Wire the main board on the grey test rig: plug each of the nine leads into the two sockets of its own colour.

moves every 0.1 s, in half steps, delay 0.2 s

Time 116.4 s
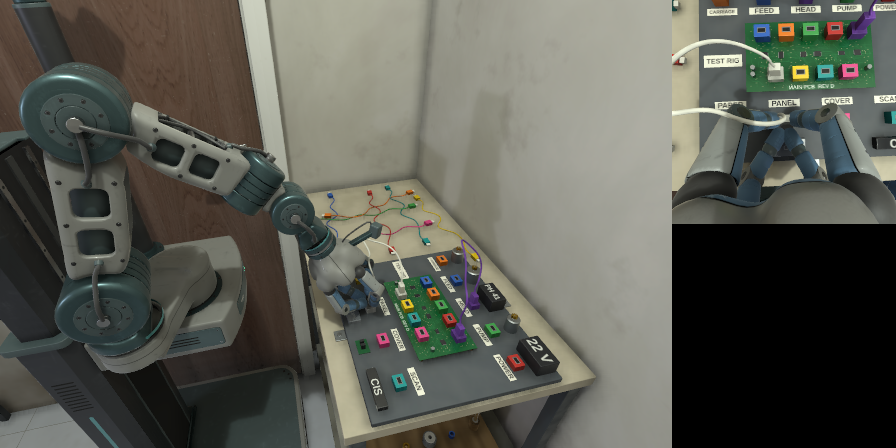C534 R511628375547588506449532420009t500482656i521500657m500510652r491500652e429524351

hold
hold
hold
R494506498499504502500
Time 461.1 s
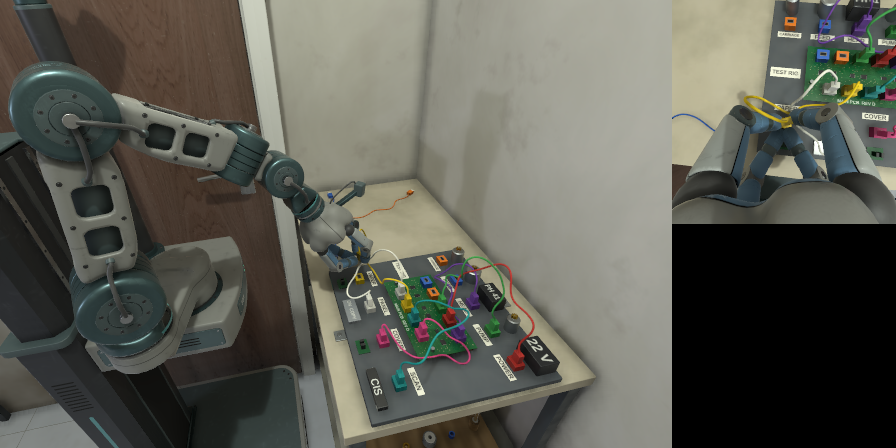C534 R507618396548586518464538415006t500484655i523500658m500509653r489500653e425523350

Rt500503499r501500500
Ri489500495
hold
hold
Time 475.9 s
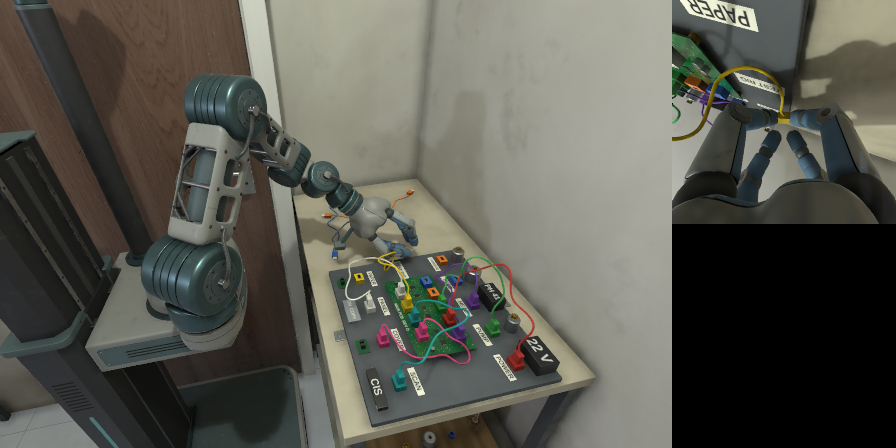C534 R540627416576565491531476592022t500478657i522500657m500519656r482500656e459535388

Rt500504499i493500497m500496499r503500499
Ri492500497m500495498r504500498
Rt500504498r505500498
hold
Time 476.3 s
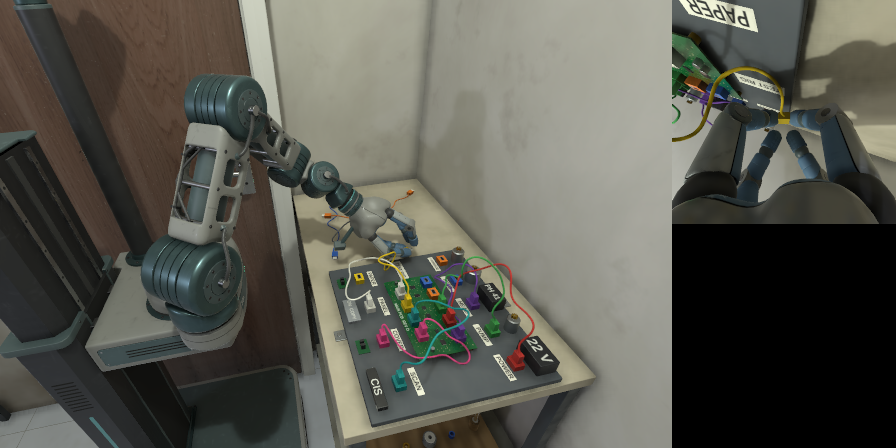C534 R540627416576565491531476592017t500479657i521500657m500515655r484500655e459535388

Rt500505498
Rt500504499
hold
R500496500501502502500
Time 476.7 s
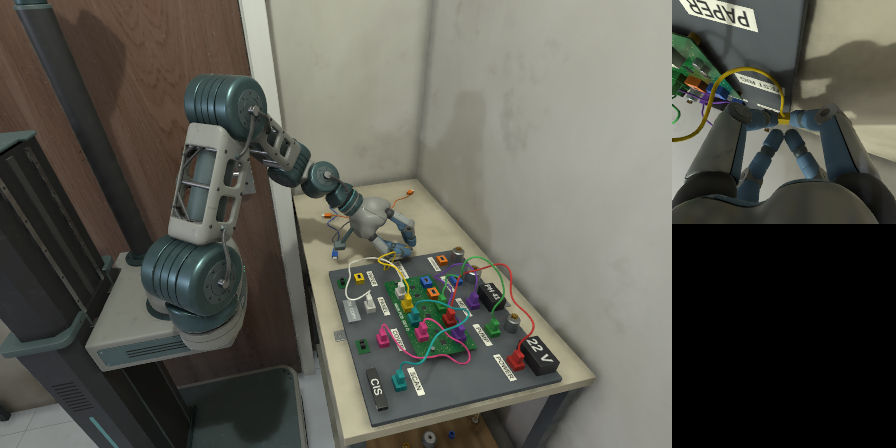C534 R540627416576565491531476592016t500479656i521500657m500514654r487500654e459535388

R501482498513508514500
R500464494525518523500
R495454486541532524500t500505498i491499496m500498499r501500500
R490454483551546518500t500506497i489499495m500496498r503500498
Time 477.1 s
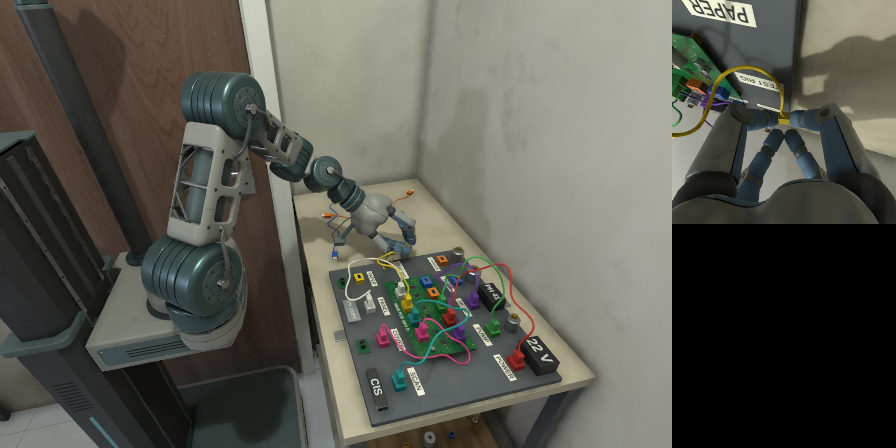C534 R539622415568573493543469585016t500479656i521500657m500514654r487500654e458532383

R489456480556554515500t500508496i488499494m500495497r505500497
R488460482556558515500t500509496i486499493m500494497r506500497
R486462482553560517500t500509496i484499492m500493497r507500497
R484462481549560518500t500510495i482499491m500492496r508500496
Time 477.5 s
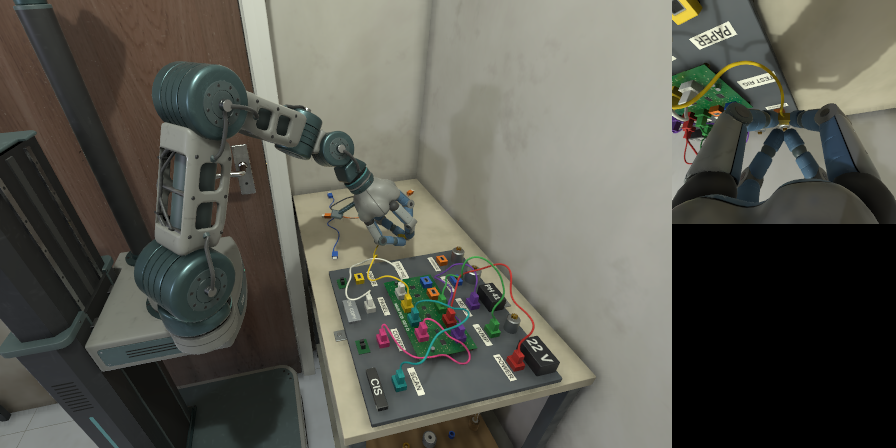C534 R537614412556583500574450544012t500480656i520500657m500511652r489500652e454527371

R482462483547560519500
R484462483547564519500
R480468482545566519500
R476474481541568516500
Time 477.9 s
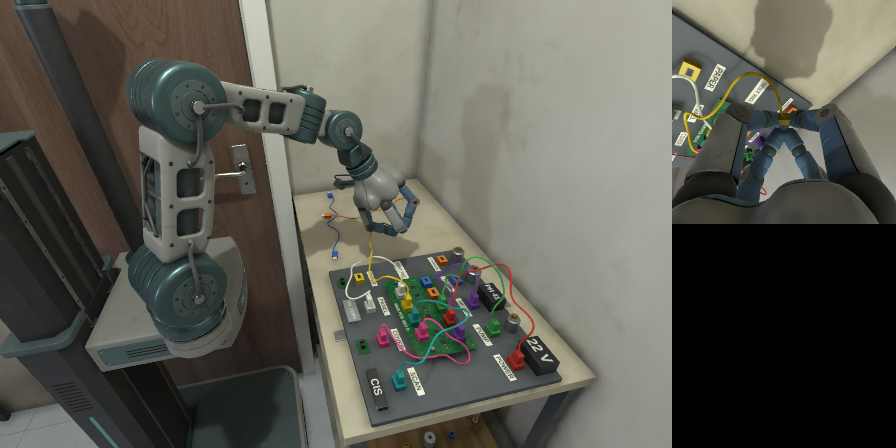C534 R533606408546589506589455489011t500480656i520500656m500510652r490500652e450525363

R473482478539570511500e467500478
R469490477536572506500
R465494476534572503500
R467494478536572504500
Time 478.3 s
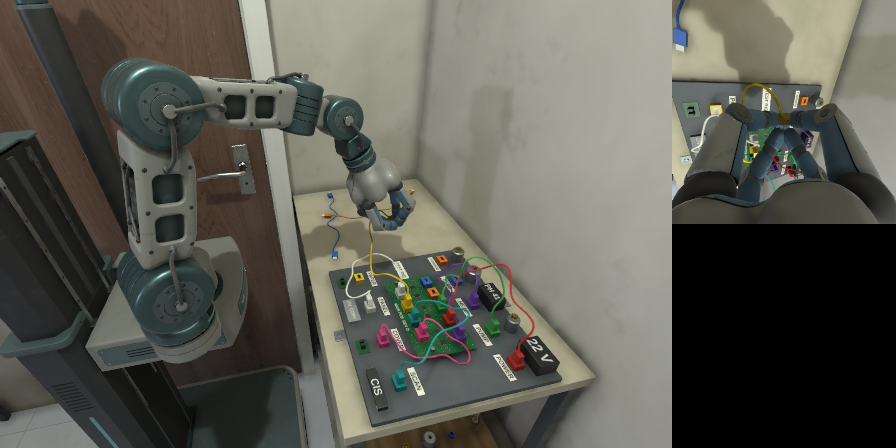C534 R527602404543590508575470442011t500480656i520500656m500510652r490500652e444525358

R467494478536572506500
R466492480536572506500
R467492483536572506500
R469494483536572504500
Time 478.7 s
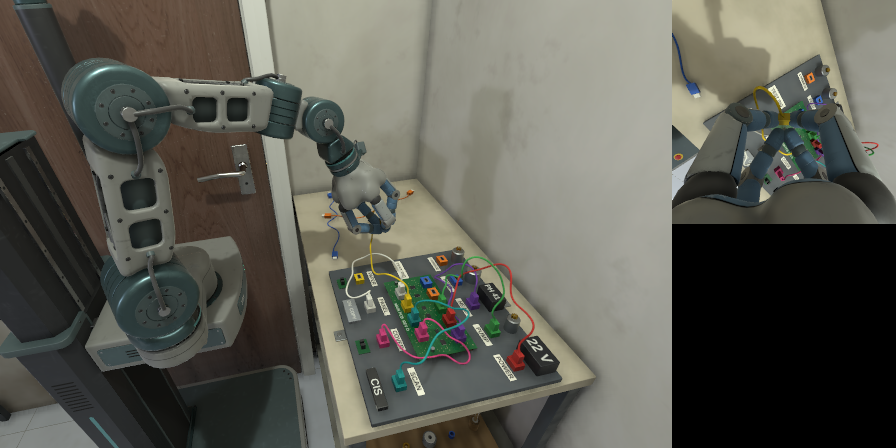C534 R520601399544589509529495404011t500480656i520500656m500510652r490500652e436523353

R469492483536572504500
R471494486536572506500
R472514488533568507500
R474542491529560506500
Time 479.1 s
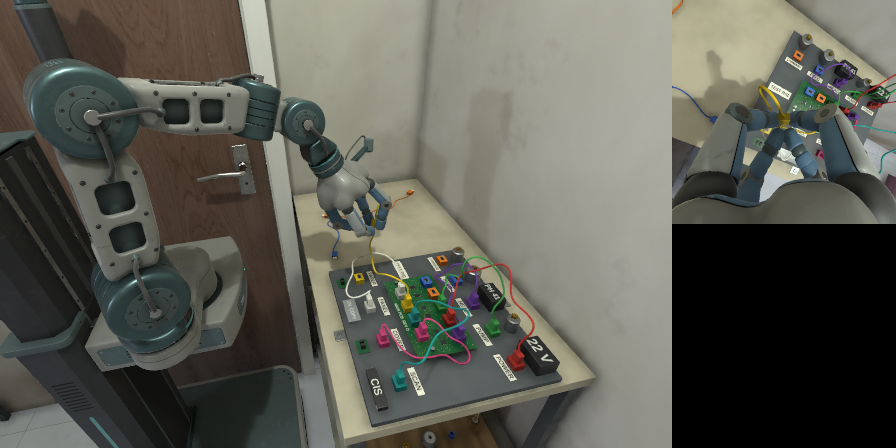C534 R513600395545589509477521405011t500480656i520500656m500510652r490500652e429523349

R479572494521540506500e494504513
R484592498511520505500e510508524
R485592500505510504500
R483578502503506503500
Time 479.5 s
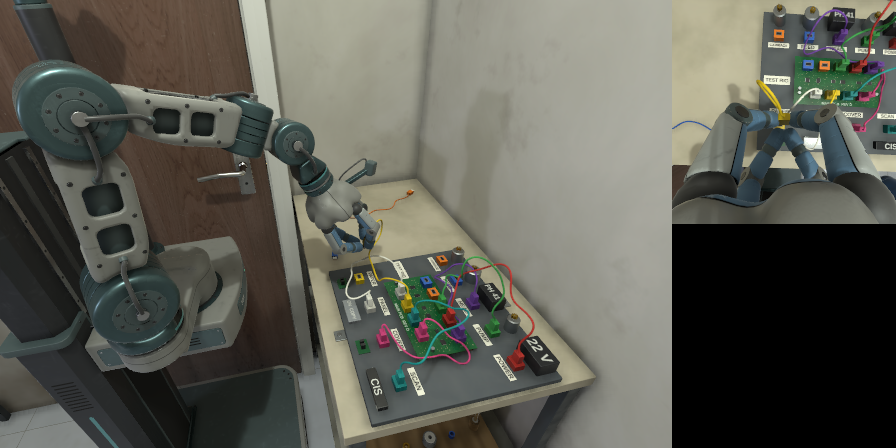C534 R509616394544590508453531417011t500480656i520500656m500510652r490500652e428524351

R473550501
R466526503
R475510501t500506498i488499494m500498499r501500499
Rt500503500i493499497m500503502r496500502
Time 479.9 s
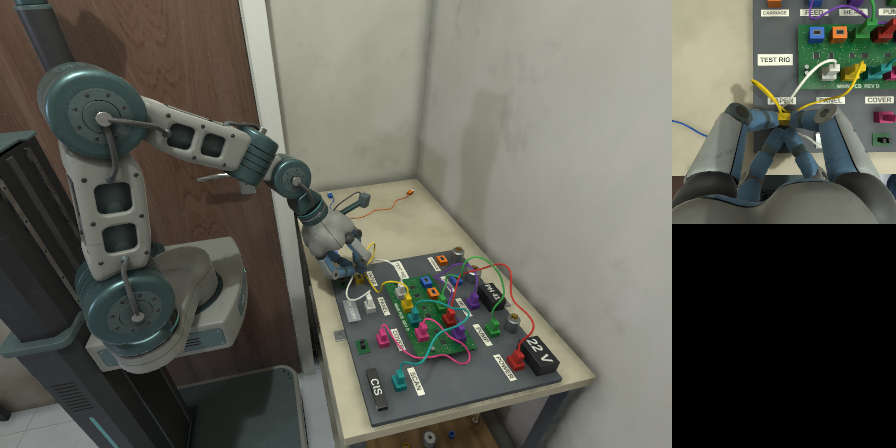C534 R503625395543590509451531418011t500480656i520500656m500510652r490500652e430524354

R500500500t500503499i493499497m500503501
Ri493499497r498500501
Ri493499497
hold
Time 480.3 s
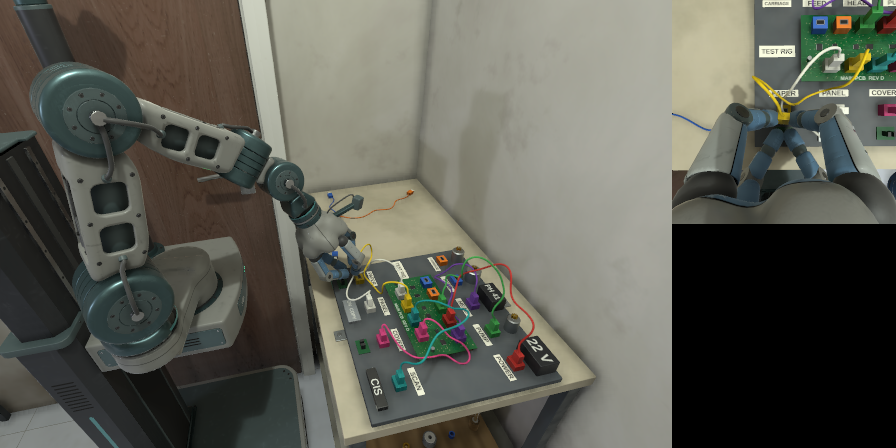C534 R503625395543590509451531418015t500479657i520500657m500513654r487500654e429524354

hold
R500504506500496500500
R502508515502490499500i493499497
R508512517i493499497
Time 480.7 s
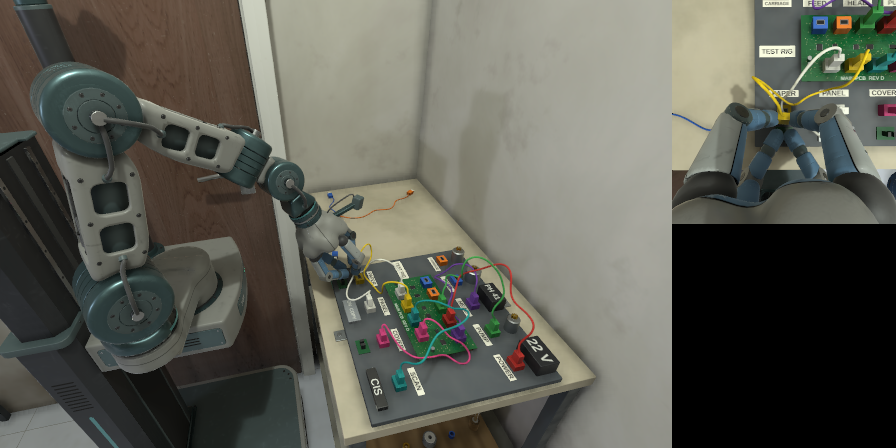C534 R503626396543590510453531418015t500479657i520500657m500513654r487500654e429524354

R514512516i493499497
R515510513i493499497
R515506506i493498497
R514502495i493498497
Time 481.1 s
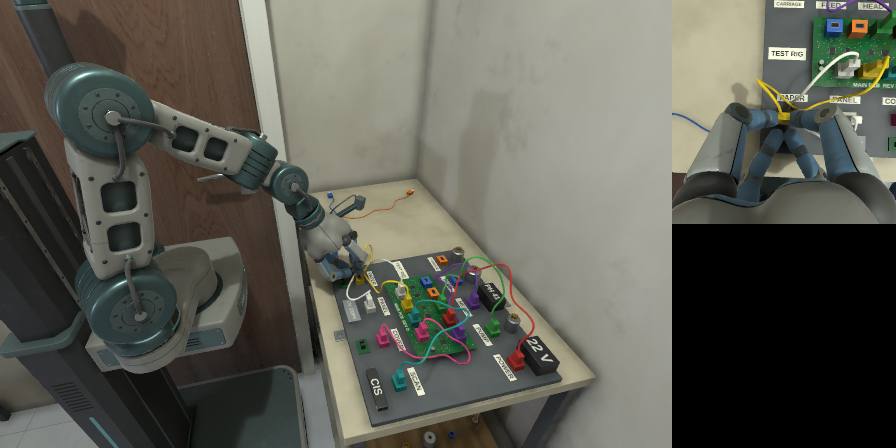C534 R505628399543590511455532417015t500479657i520500657m500513653r487500654e433525356

R511500489
R511500484
R509500482
R508500479
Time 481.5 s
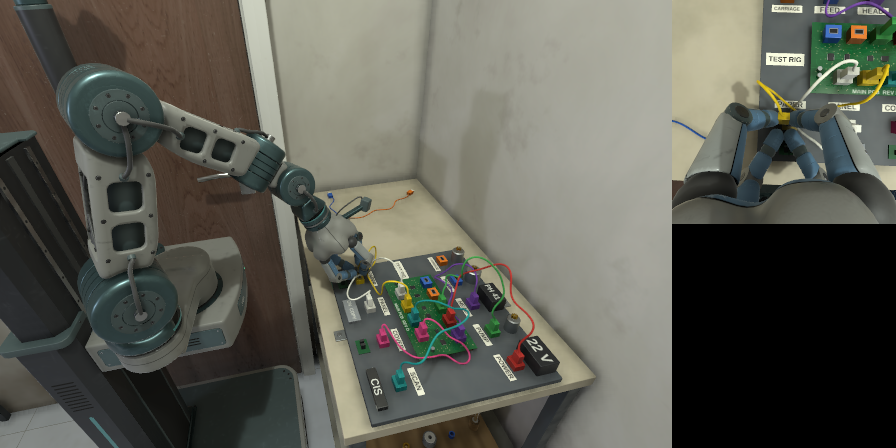C534 R508628396543589511455532417015t500479657i520500657m500513653r487500654e434525356

R505500481
R504500487
R502500492
hold
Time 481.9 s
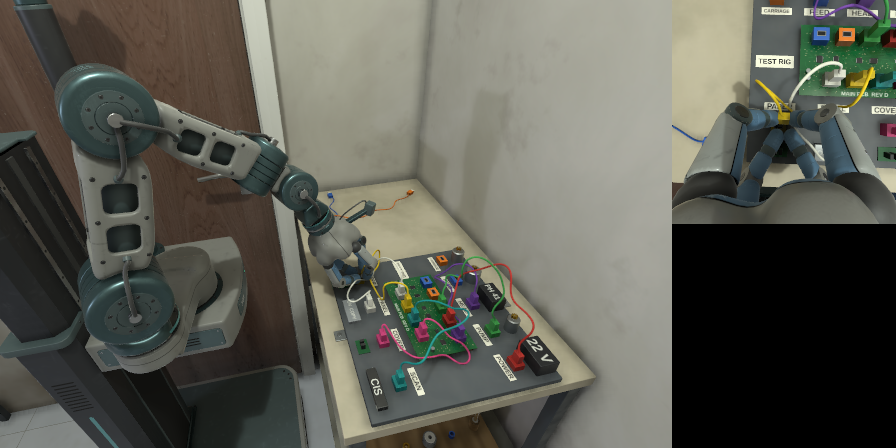C534 R509628393543589511455532417015t500479657i520500657m500513653r487500654e434525355

hold
hold
R496500505
R493500509
R492500512
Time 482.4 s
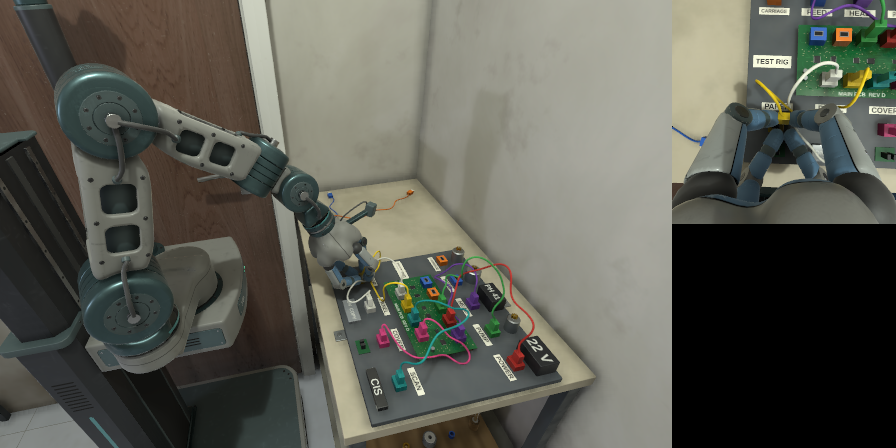C534 R509628393543589511455532417015t500479657i520500657m500513653r487500654e434525355

R492498512
R493498509
R497500503
R499500502
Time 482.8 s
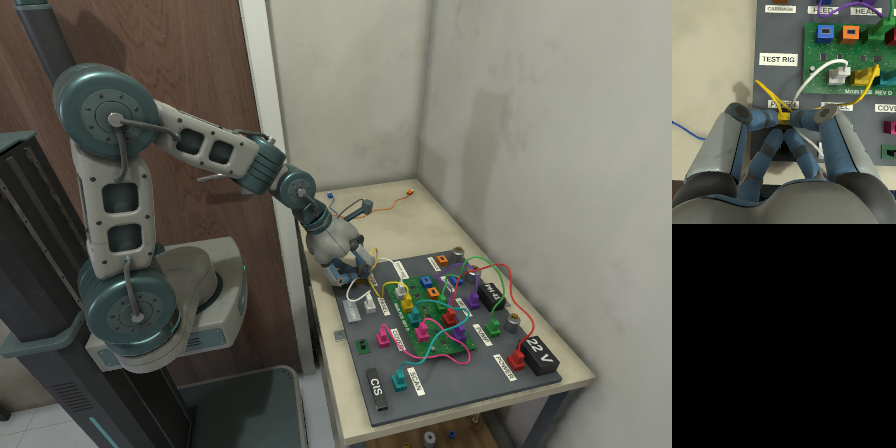C534 R508628395543589511455532417015t500479657i520500657m500513653r487500654e433525355

hold
hold
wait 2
R503474505492486500500
R504446507484472498500
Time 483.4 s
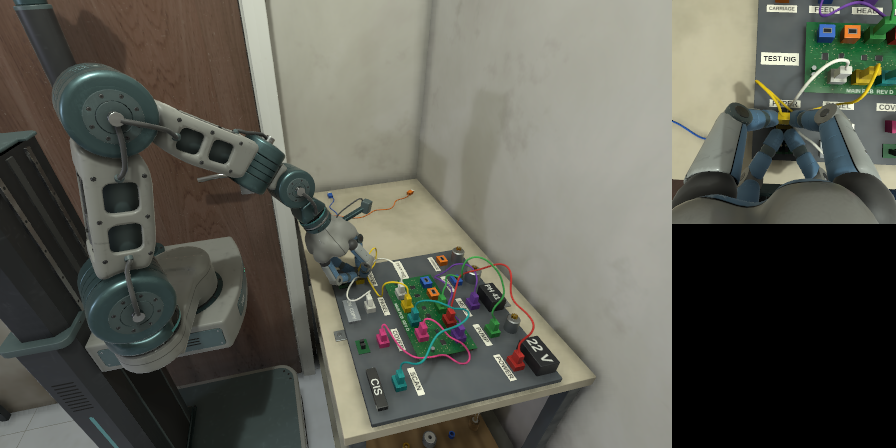C534 R508628395543589511455532417015t500479657i520500657m500513653r487500654e433525355

R509422513476460497500t500505498i491500496m500498500r502500499
R513414514471450498500t500507497i489500495m500496498r504500498
R519432520468440497500t500508497i487500494m500495498r505500497
R523458521468434495500t500509496i485500493m500494497r506500497
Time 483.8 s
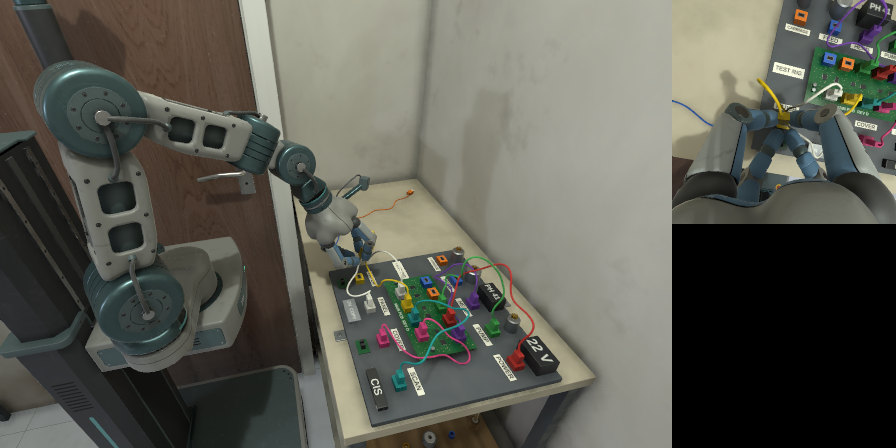C534 R509614398542590509480519404014t500479657i520500657m500512653r488500653e431523351

R530482521466432495500t500510495i484500492m500493496r507500496
R532494521466432495500t500511494i482500490m500492495r509500495
R531502523469432493500t500511495i482500491
R532502526469430493500
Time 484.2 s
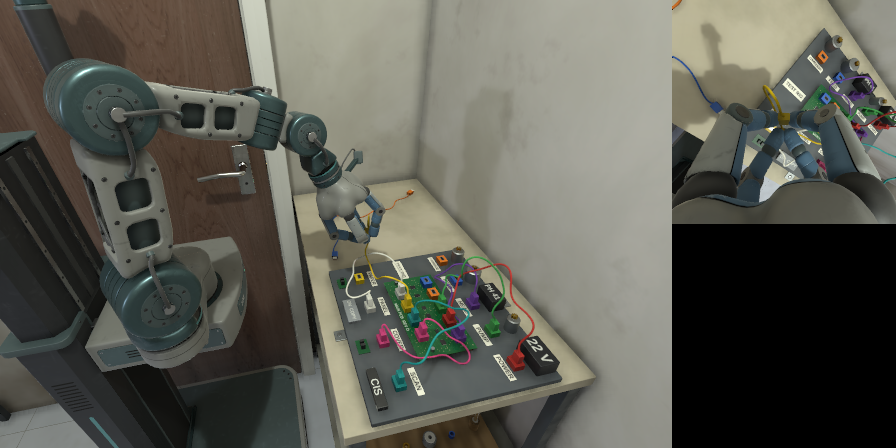C534 R515608402541591508529495404011t500480656i519500657m500510652r490500652e437523354

R532500526469430493500
R532498527469432493500
R529500529469432493500
R531500529469430493500
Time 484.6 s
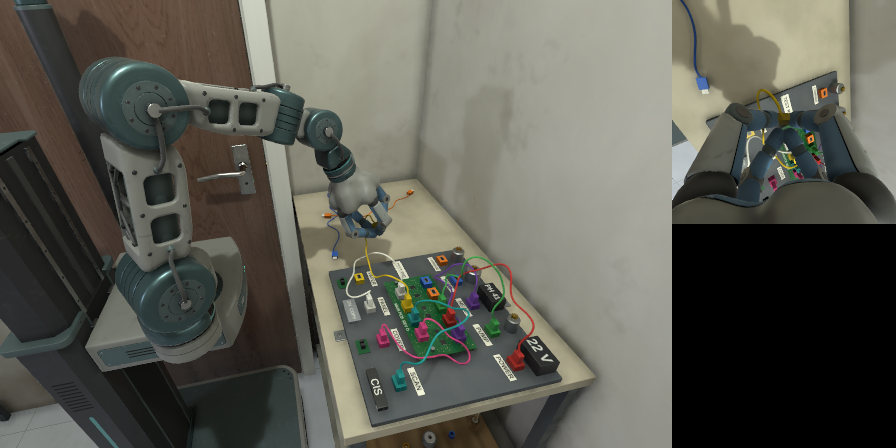C534 R522608408542591508574472439011t500480656i519500657m500510652r490500652e443524358

R531502531469430493500
R531502531469430491500
R529512531470430490500
R529524531470430488500
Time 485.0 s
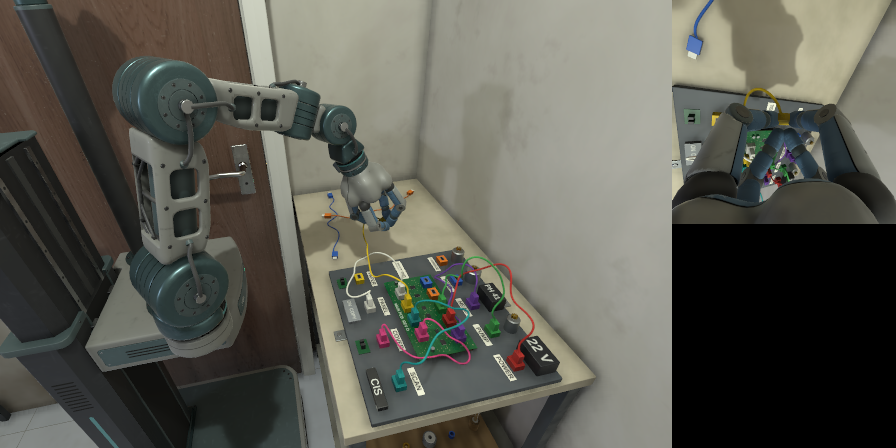C534 R528609415542590509590459490011t500480656i519500657m500510652r490500652e450525364

R527538528471432484500
R524544527474432480500
R522546527475432479500
R522548527473432478500
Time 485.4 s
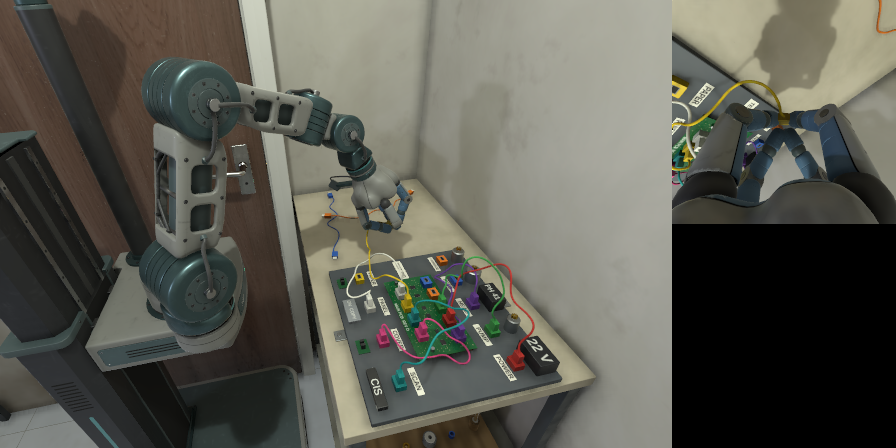C534 R534617421548587514576451542011t500480656i519500657m500510652r490500652e456526369

R521548529469432477500
R518548526469436477500e522518527
R513544520476450481500e518522524
R509540513485466487500
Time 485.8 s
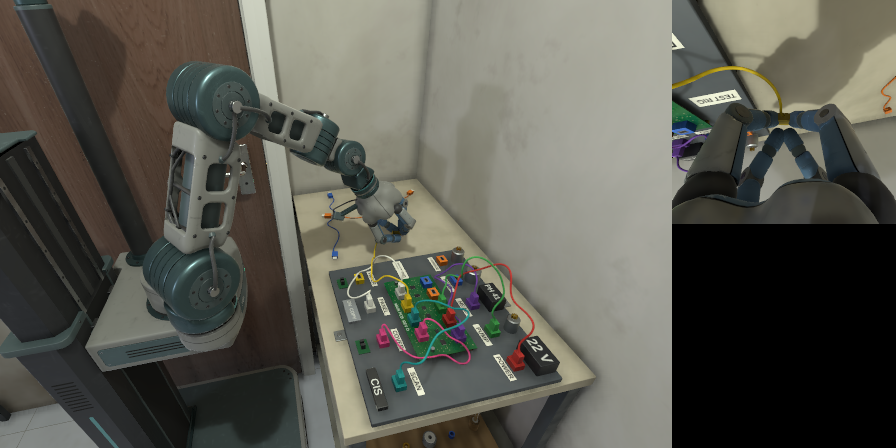C534 R538625427553583519543454578011t500480656i519500657m500510652r490500652e461529375

R504534507491482493500
R499530502t500509497i485500493m500495498r505500498
R498516499501500498500t500505499i491500496m500501501r499500501
Rt500504499i493500497m500503502r497500502
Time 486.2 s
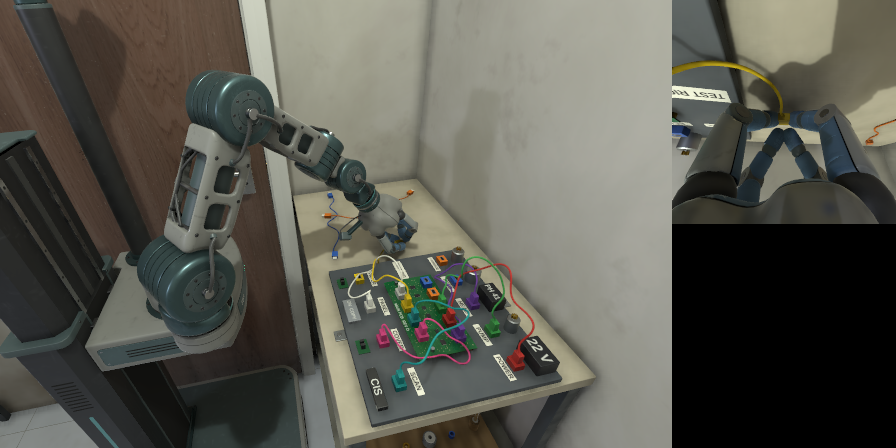C534 R539633429555581521527459587011t500480656i519500657m500510652r490500653e464533378

Rt500504498i491500496m500501500r499500500
R500502500t500506497i489500495m500498499r502500499
Rt500507496i487500493m500495497r505500497
Rt500504499i493500497m500498499r502500499
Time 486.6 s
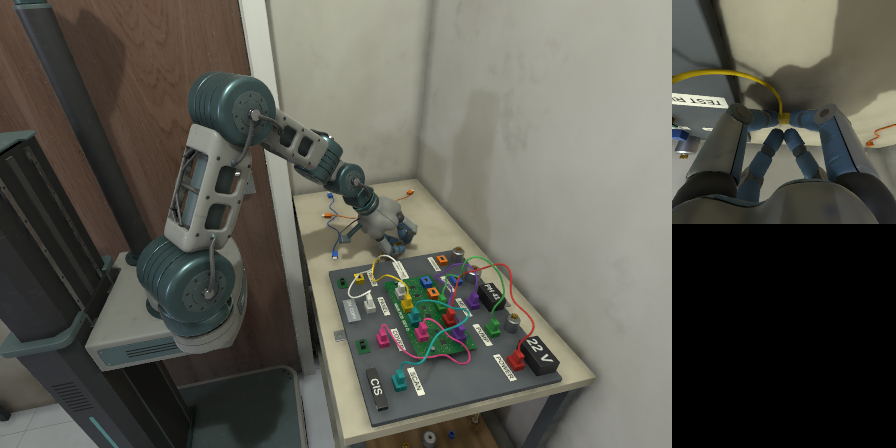C534 R539633429555581522527458587013t500479657i520500657m500512653r488500653e464533379

Rt500500501i501500500m500501500r499500500
Rt500498500i503500500m500504501r496500501
Rt500495500i504500500m500506501r494500501
Rt500493500i506500500m500509502r491500502
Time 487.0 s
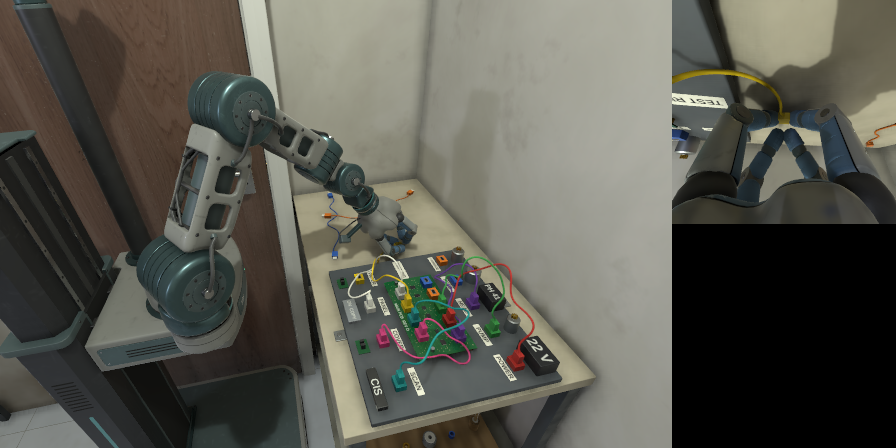C534 R539633429555581522527458586016t500478657i522500657m500513653r486500654e464533379

Rt500493501i507500501m500510503r490500503
Rt500492501i507500501m500509502r491500502
Rt500492502i507500502m500507502r493500502
R501494498498500506500t500492502i507500502
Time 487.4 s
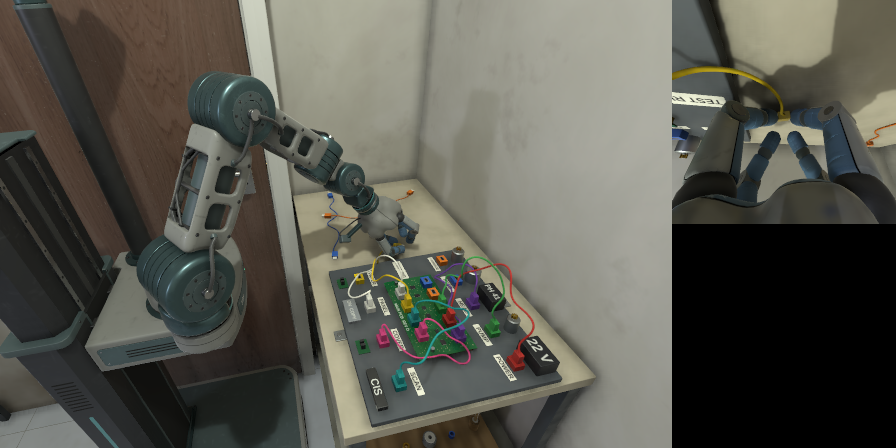C534 R539633429555580522527458586028t500475656i525500656m500523656r477500656e464533379

R499476498494500513500t500494502i505500502
R500462500493500517500t500502499i494500498m500494498r506500498
R500458500495500517500t500511496i484500493m500486494r514500494
R500470500496500513500t500515494i478500490m500481491r519500491
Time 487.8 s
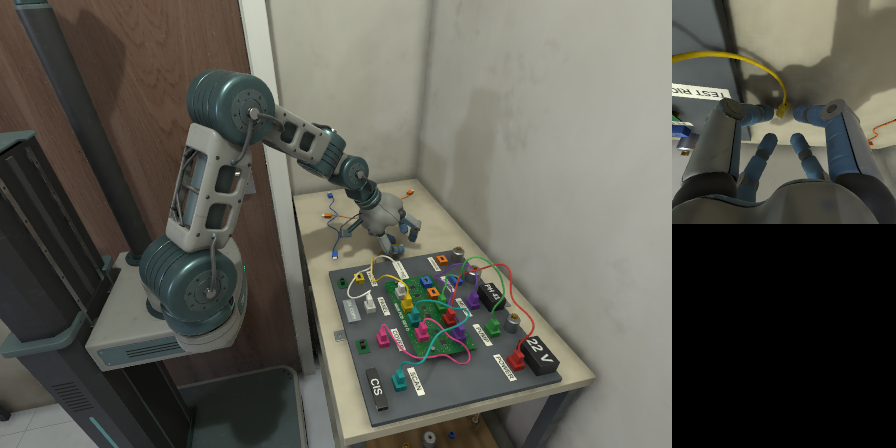C534 R539629429549585519530463588038t500469657i529500658m500526657r474500657e464531377

R500484500t500499501i500500501m500502501r498500501
Ri511500505m500512505r488500505
Rt500492504
hold
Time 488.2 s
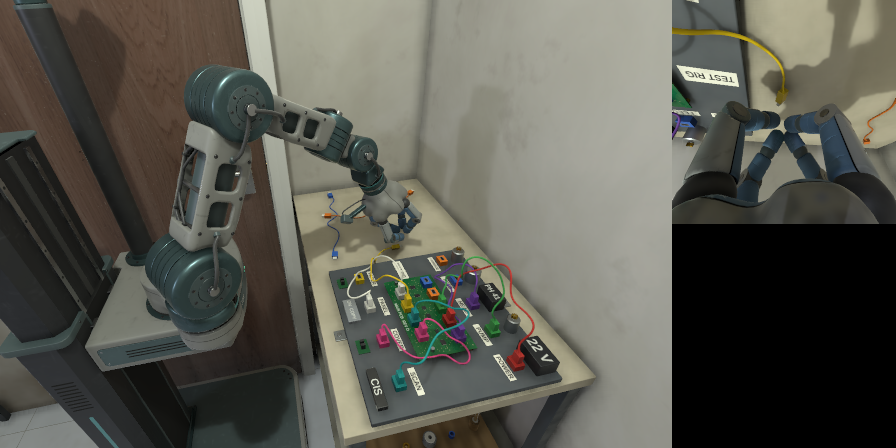C534 R538625429544588518532466588024t500475656i519500655m500519654r481500654e464530376

hold
R497508497500512492500
R491514495503524482500
R487516496504528478500
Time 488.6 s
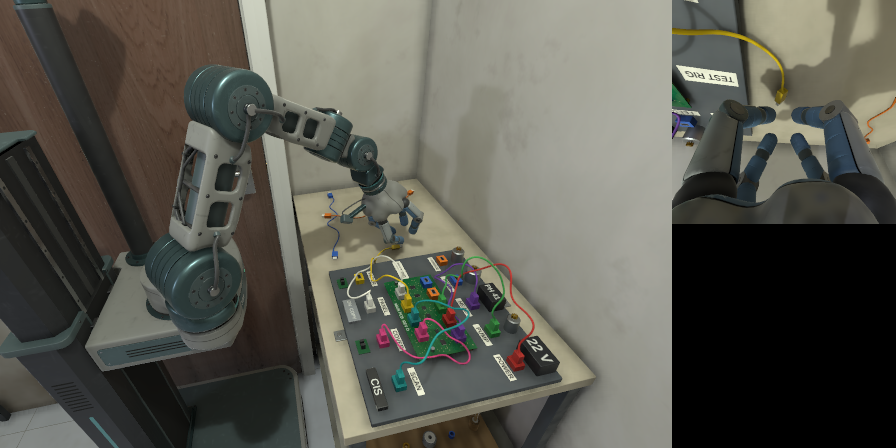C534 R538626428548586516536464586035t500472657i527500657m500527657r473500657e463530377

R487514494504526476500
R491518495504522478500
R493520496505518483500
R494524498
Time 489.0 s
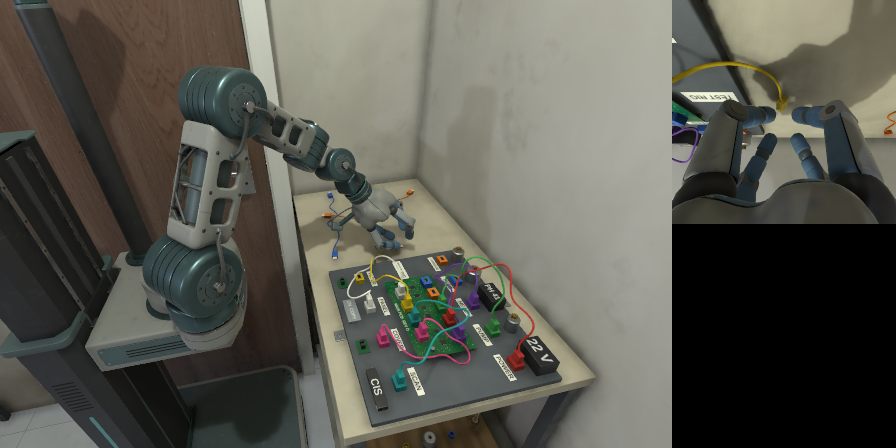C534 R536629427562578509544456579036t500472657i527500657m500527657r473500657e460531382

R498524499
R499516504496500499500
R499504510492500500500
R499502512492500500500
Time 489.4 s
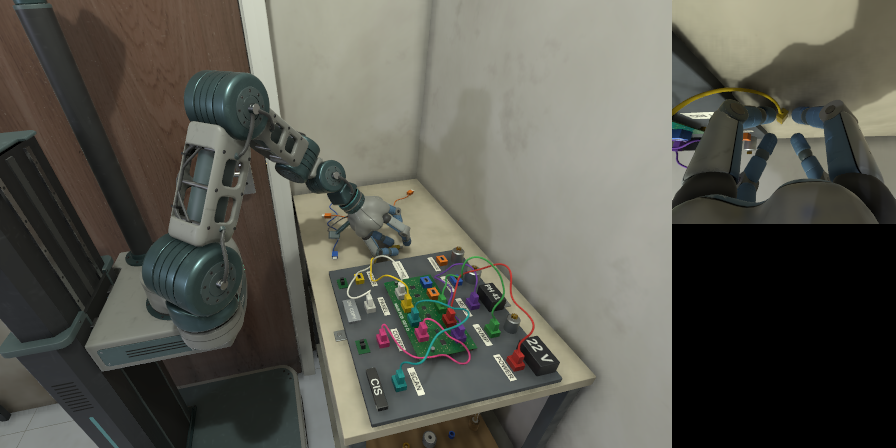C534 R536632427566575507545453576035t500473657i526500657m500527657r473500657e461533386

R499502510494500500500
Rt500502499i497500499m500495498r505500498
R498504501496500499500t500505498i492500497m500491496r510500496
R498504501498500499500t500507497i489500496m500488495r512500495
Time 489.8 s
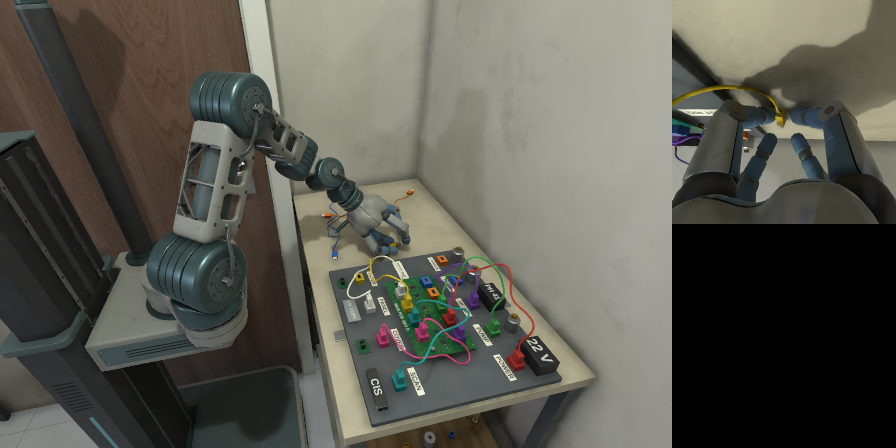C534 R536633428566575503545457578032t500474657i524500656m500525656r475500657e461534389

R498504501t500506498
R499502498t500504499r505500498
R497502495502500501500t500501500i501500500m500501501r499500501
R497504495508500500500t500498501i504500502m500505503r495500503
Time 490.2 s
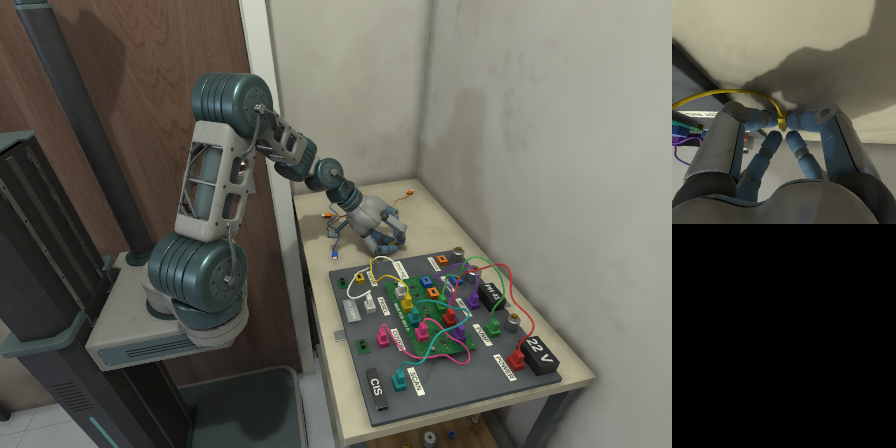C534 R535634428566575503545458579017t500479655i516500654m500515652r485500653e461534389

R497506495512500501500t500499501r496500503
Rt500498501i502500501m500503502
Ri498500499m500500501r501500500
R502502501t500498501i497500499m500498499r502500499
